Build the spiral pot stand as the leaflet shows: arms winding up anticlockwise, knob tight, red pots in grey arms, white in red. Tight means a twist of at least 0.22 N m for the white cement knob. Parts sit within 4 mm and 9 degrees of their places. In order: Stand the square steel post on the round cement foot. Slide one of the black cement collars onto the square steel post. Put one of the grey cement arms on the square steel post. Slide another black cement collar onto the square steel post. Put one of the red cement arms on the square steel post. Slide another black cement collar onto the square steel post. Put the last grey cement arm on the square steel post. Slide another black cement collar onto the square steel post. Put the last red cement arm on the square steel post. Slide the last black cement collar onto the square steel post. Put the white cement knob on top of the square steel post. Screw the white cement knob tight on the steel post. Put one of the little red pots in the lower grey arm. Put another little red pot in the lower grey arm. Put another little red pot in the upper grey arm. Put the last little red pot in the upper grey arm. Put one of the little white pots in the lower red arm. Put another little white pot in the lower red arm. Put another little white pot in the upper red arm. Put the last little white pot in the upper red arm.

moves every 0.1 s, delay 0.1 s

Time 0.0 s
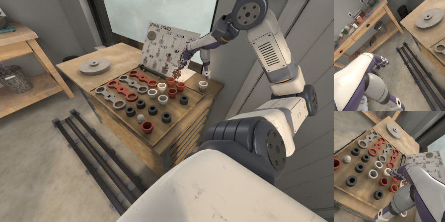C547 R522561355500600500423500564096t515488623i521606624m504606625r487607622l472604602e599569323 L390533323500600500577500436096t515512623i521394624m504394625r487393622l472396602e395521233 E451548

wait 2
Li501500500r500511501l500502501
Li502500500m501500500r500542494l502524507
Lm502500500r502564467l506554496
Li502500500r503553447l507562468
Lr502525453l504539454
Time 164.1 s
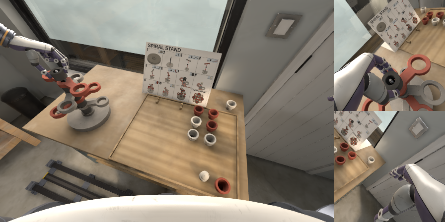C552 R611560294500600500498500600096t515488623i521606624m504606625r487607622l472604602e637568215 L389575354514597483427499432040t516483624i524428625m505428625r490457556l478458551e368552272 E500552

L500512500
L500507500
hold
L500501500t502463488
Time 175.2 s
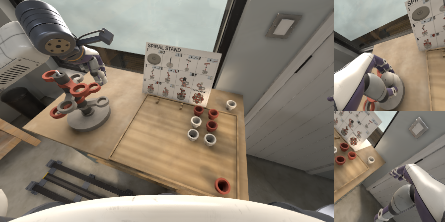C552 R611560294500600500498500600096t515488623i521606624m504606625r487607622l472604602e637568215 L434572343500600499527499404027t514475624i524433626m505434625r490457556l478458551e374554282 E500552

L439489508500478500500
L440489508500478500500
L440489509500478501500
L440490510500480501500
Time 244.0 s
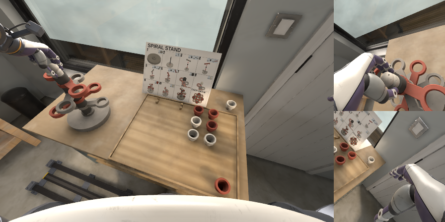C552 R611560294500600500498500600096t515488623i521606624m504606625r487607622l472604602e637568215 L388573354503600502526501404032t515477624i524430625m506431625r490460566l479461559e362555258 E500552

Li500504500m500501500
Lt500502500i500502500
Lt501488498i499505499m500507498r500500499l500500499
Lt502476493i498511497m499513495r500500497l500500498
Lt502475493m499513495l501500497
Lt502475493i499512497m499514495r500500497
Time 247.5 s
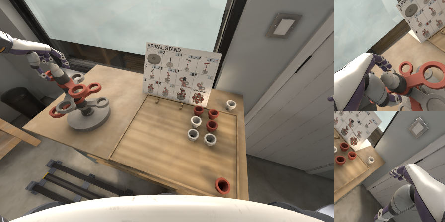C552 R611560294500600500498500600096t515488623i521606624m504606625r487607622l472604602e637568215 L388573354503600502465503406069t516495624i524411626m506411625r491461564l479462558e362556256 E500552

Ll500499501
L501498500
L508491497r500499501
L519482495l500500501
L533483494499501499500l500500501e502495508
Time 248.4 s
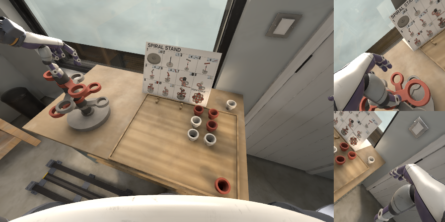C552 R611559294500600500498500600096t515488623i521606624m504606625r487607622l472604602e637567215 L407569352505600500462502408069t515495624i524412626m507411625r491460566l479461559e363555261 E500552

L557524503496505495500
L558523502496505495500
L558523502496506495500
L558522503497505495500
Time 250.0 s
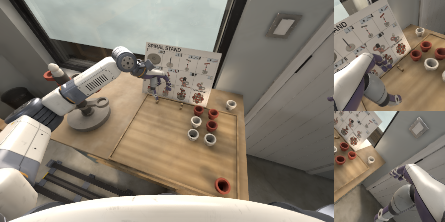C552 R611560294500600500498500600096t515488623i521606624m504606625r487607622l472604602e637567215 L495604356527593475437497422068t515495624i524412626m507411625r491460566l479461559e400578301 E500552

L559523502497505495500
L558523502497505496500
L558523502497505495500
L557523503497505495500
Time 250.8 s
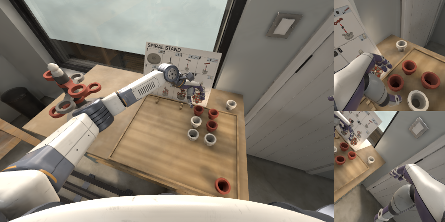C552 R611560294500600500498500600096t515488623i521606624m504606625r487607622l472604602e637567215 L537620358533587463427499431068t515495624i524412626m507412625r491460566l479461559e437587309 E500552

L510504500
hold
hold
hold
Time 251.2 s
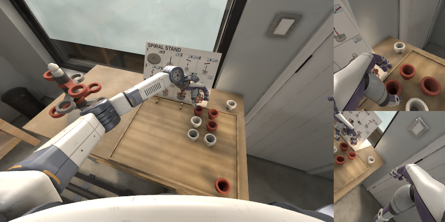C552 R611560294500600500498500600096t515488623i521606624m504606625r487607622l472604602e637567215 L541622358534586463427499432068t515495624i524412626m507412625r491460566l479461559e443587309 E500552

hold
L499500501
hold
hold
hold
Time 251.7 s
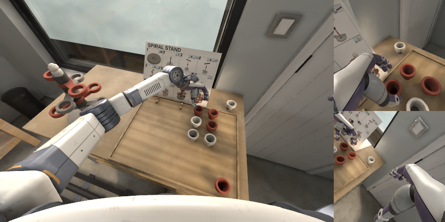C552 R611560294500600500498500600096t515488623i521606624m504606625r487607622l472604602e637567215 L541622358534586463427499432068t515495624i524412626m507412625r491460566l479461559e443587309 E500552

L500499500500506500500
L500500500500511500500
L501503500500514499500
L501509500500512500500
L500520500500508500500e512500499
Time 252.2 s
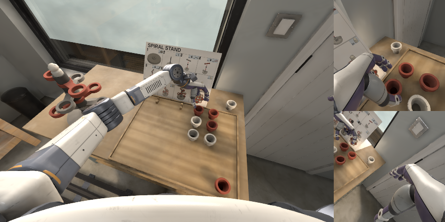C552 R611560294500600500498500600096t515488623i521606624m504606625r487607622l472604602e637567215 L541622358530586459420500440068t515495624i524412626m507412625r490460566l479461559e446586310 E500552

L500528500e507501499
L500530500e503501499
L500525500e502500500
L500514500e501499500
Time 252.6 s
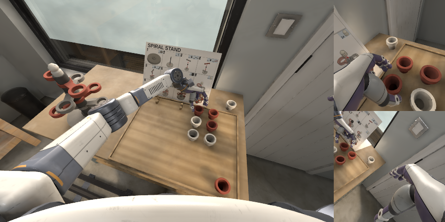C552 R611560294500600500498500600096t515488623i521606624m504606625r487607622l472604602e637568215 L541631358527586457416500446068t515495624i524412626m507412625r491460566l479461559e449586309 E500552

L500506500
hold
hold
hold
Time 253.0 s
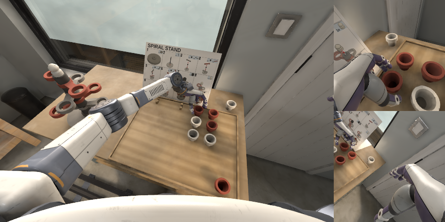C552 R611560294500600500498500600096t515488623i521606624m504606625r487607622l472604602e637568215 L541635358527586457416500446068t515495624i524412626m507412625r491460566l479461559e450586309 E500552

Lt500495500i500504500m500505500
hold
Lt500495500i500504500m500505500
Lt500496500i500504500m500505500
Lt500496500i500504500m500505500
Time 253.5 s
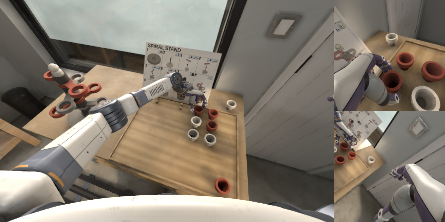C552 R611560294500600500498500600096t515488623i521606624m504606625r487607622l472604602e637568215 L541635358527586457416500446060t515491624i524415626m507416625r491460566l479461559e450586309 E500552

Lt500496500i500505500m500505500
Lt500496500i500505500m500505500
Lt500496500i500505500m500505500
Lt500501500i500505500m500499500
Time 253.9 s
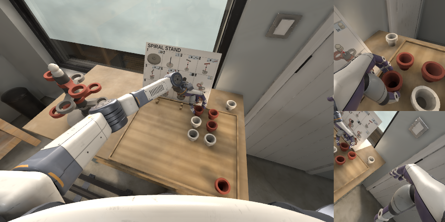C552 R611560294500600500498500600096t515488623i521606624m504606625r487607622l472604602e637568215 L541635358527586457416500446051t515487624i524421626m507421625r490460566l479461559e450586309 E500552

Lt500499500i500501500m500501500
Lt500492499i499503499m500504499r500500499l500500499
Lt500484498i499506499m500507498r500500497l501500497
Lt501481497i499508499m499509498
Lr500500497
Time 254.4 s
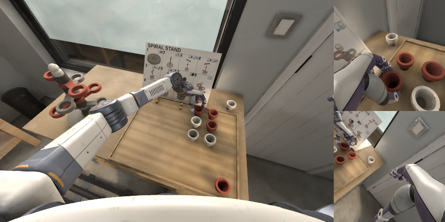C552 R611560294500600500498500600096t515488623i521606624m504606625r487607622l472604602e637568215 L541635358527586457416500446048t515486624i524423625m507423625r491460564l479461558e450586309 E500552

L500492500t501482497i499509499m500510498r500500497l501500497
L500478500
L494464498500499500500r499500497
L484455493500498500500r499500497l500500498
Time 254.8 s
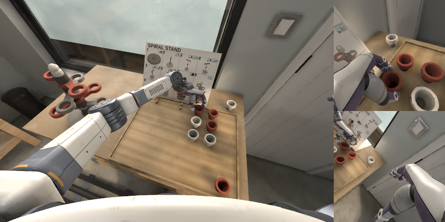C552 R611560294500600500498500600096t515488623i521606624m504606625r487607622l472604602e637568215 L541632358527586457416500446047t515485624i524423626m506423625r491460561l480461555e449585310 E500552

L471455488500497500500e451486505
L462456484500496500500r500499497l500499498
L456459481499495500500
L455459480499495500500
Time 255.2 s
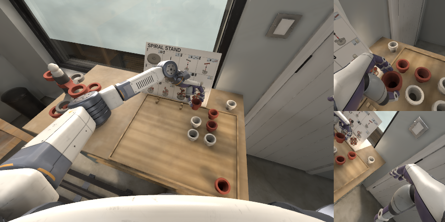C552 R611560294500600500498500600096t515488623i521606624m504606625r487607622l472604602e637568215 L532615354528587459418500443047t515485624i524423626m507423625r490460558l479461553e433580312 E500552

L455459480499495500500r500499499l500499499
L455459480499495500500
L455460480499495500500e451481486
L455460480499495500500r499499499l500499500
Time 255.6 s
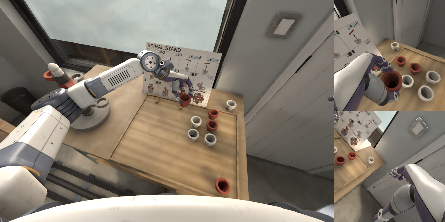C552 R611560294500600500498500600096t515488623i521606624m504606625r487607622l472604602e637568215 L516600347531587461422500437047t515485624i524423626m507423625r490459557l479459551e413575308 E500552

L455459481499495500500
L455459481499495500500
L455459481499495500500
L455459480499495500500
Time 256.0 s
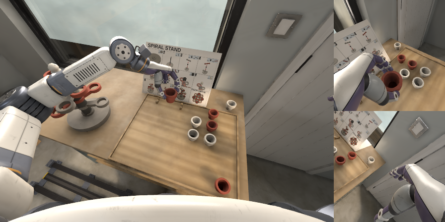C552 R611560294500600500498500600096t515488623i521606624m504606625r487607622l472604602e637568215 L499585339534586463427500432047t515485624i524423626m507423625r490458556l478458551e396568301 E500552

L455459480500495500500
L455459481500495500500
L455459481499495500500e470478472
L456459481499495500500e472478471
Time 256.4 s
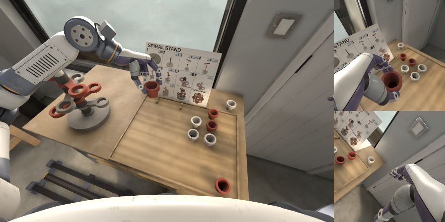C552 R611560294500600500498500600096t515488623i521606624m504606625r487607622l472604602e637568215 L480568330537587466433500426047t515485624i524423626m507423625r490458556l478458551e380559288 E500552

L455459481499496500500e473480469
L455459481500496500500
L454458481499495500500
L454460481499495500500
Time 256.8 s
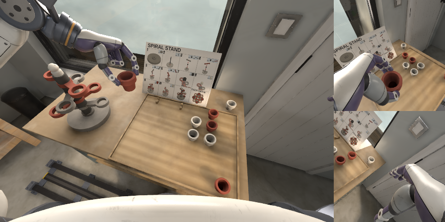C552 R611560294500600500498500600096t515488623i521606624m504606625r487607622l472604602e637568215 L466555324539586468437500422047t515485624i524423626m507423625r490458556l478458551e372554279 E500552

L452463483499494500500
L448468486500494500500
L455477491500495500500
L474488495
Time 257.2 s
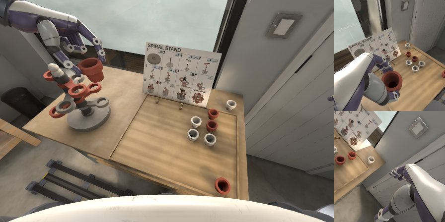C552 R611560294500600500498500600096t515488623i521606624m504606625r487607622l472604602e637568215 L448541317541586471443499418047t515485624i524423626m507423625r490458556l478458551e365549267 E500552

hold
hold
hold
hold
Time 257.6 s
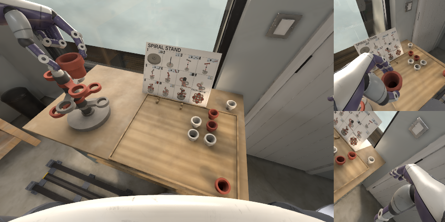C552 R611560294500600500498500600096t515488623i521606624m504606625r487607622l472604602e637568215 L441538315542586472445499416047t515485624i524423626m507423625r490458556l478458551e364549262 E500552

hold
L476498500500497500500
L454497501500494500500
L438502504500492500500
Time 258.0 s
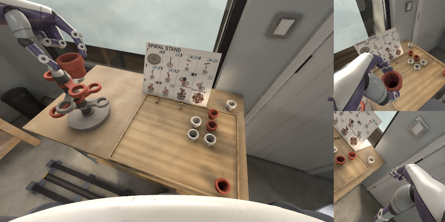C552 R611560294500600500498500600096t515488623i521606624m504606625r487607622l472604602e637568215 L440538316542586472446499416047t515485624i524423626m507423625r490458556l478458551e363549261 E500552

L438510507500492500500
L441519512499493501500
L445524516499493501500
L448528518500493501500
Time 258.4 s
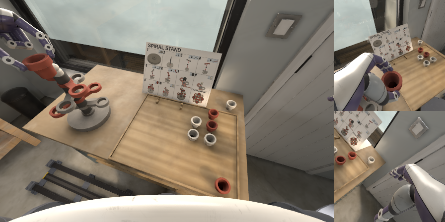C552 R611560294500600500498500600096t515488623i521606624m504606625r487607622l472604602e637568215 L417540318545586476455499411047t515485624i524423626m507423625r490458556l478458551e360549248 E500552

L448529518500493500500
L447530517500493500500
L447530517500493500500
L448530518500493501500
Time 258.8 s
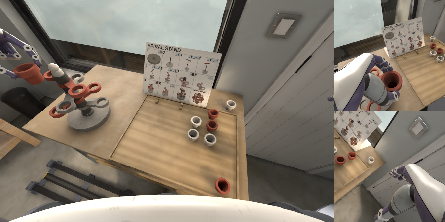C552 R611560294500600500498500600096t515488623i521606624m504606625r487607622l472604602e637568215 L397551324547586480463499407047t515485624i524423626m507423625r490458556l478458551e358549241 E500552

L448529518500493501500
L448529518500493501500
L448530518500493501500
L448530518500494501500
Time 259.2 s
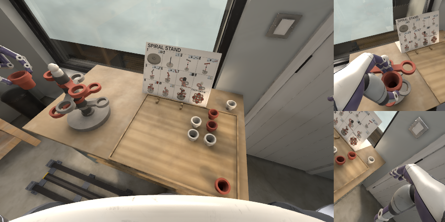C552 R611560294500600500498500600096t515488623i521606624m504606625r487607622l472604602e637568215 L377562331548586484471498404047t515485624i524423626m507423625r490458556l478458551e358550241 E500552

L449530518500494500500e503506520
L450531518500493500500
L454532519501493501500
L467539519500494501500
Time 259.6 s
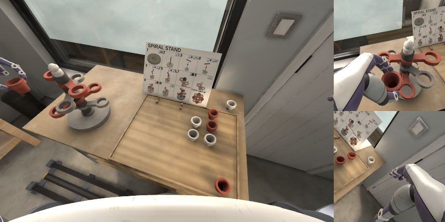C552 R611560294500600500498500600096t515488623i521606624m504606625r487607622l472604602e637568215 L357574337550586488480498402047t515485624i524423626m507423625r490458556l478458551e360553249 E500552

L483544518500495501500
L504546516
L519542512500498501500
L531539509
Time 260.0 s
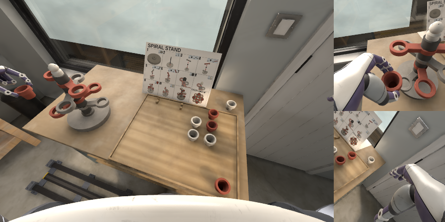C552 R611560294500600500498500600096t515488623i521606624m504606625r487607622l472604602e637568215 L349590344550586491486498401047t515485624i524423626m507423625r490458556l478458551e362558256 E500552

L534535507
L532531507t502482498m499510498r500499499
L526526506
L516516503
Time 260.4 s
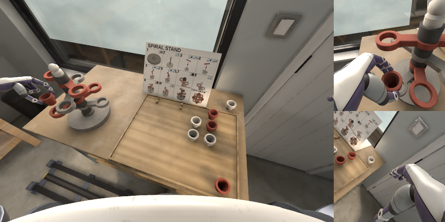C552 R611560294500600500498500600096t515488623i521606624m504606625r487607622l472604602e637568215 L360604348549586492487498401047t515485624i524423626m506423625r490458556l478458551e361561253 E500552

L507507501
hold
hold
L500506500502500500500
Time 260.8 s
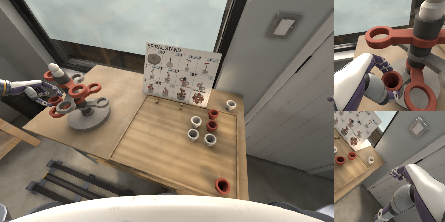C552 R611560294500600500498500600096t515488623i521606624m504606625r487607622l472604602e637568215 L364608348549587492487498401047t516486625i524423626m506423625r490457556l478458551e361562252 E500552

L500513501503500501500e499499498
L500519500
L500518500
L500518500
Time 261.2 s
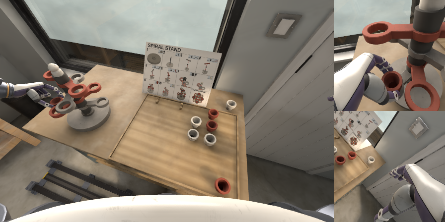C552 R611560294500600500498500600096t515488623i521606624m504606625r487607622l472604602e637567215 L364612349549587494487500401047t516486625i524423626m506423625r490457556l478458551e361561251 E500552

L500516500
L500510500
Lt500481497
hold
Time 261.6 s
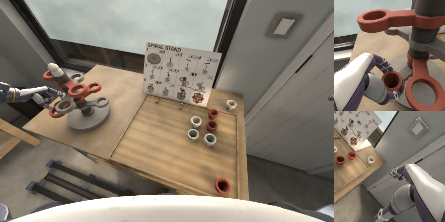C552 R611560294500600500498500600096t515488623i521606624m504606625r487607622l472604602e637567215 L364618349549587494487501401047t516486625i524424626m506423625r490457556l478458551e361563252 E500552

hold
hold
L500501498
L501501497
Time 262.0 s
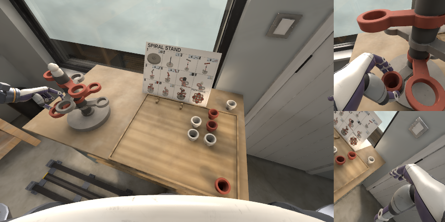C552 R611560294500600500498500600096t515488623i521606624m504606625r487607622l472604602e637567215 L364618349549587494487501401047t515486625i524424626m506423625r490457556l478458551e361563252 E500552

L501501495
L501501495
hold
hold
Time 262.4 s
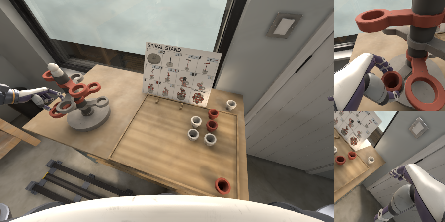C552 R611560294500600500498500600096t515488623i521606624m504606625r487607622l472604602e637567215 L365618347549587495487501401047t515485625i524423626m506423625r490457556l478458551e361563251 E500552

hold
Lt501486498i500507499m500507498
Lt500495500i500502500m500502500
Lt500501500i500499500m500499500
Lt500503500i500497500m500497500
Lt500505500i500495500m500495500
